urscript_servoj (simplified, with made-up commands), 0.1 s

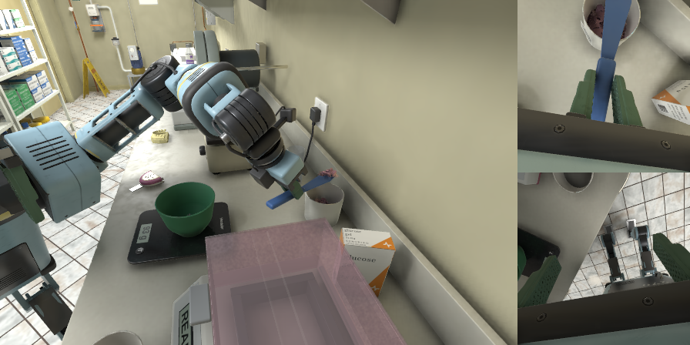R joints 161 -7 -75 58 -61 115 -103, 425 77 262, 0 0 -100, 0 -100 0, 110. L joints -1 132 38 86 -88 91 -83, 559 506 137, 15 51 -85, 97 -25 2, 21. Torso joints 302. Camera 781 99 465, -51 68 -53, 80 60 -1
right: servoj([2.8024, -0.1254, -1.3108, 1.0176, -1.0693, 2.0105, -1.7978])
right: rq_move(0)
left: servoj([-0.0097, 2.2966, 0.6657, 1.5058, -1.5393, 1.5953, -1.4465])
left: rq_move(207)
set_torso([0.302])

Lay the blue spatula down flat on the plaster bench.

right: servoj([2.8026, -0.1250, -1.3105, 1.0186, -1.0690, 2.0104, -1.7970])
left: servoj([-0.0001, 2.2920, 0.6641, 1.5240, -1.5386, 1.6006, -1.4356])
left: rq_move(255)
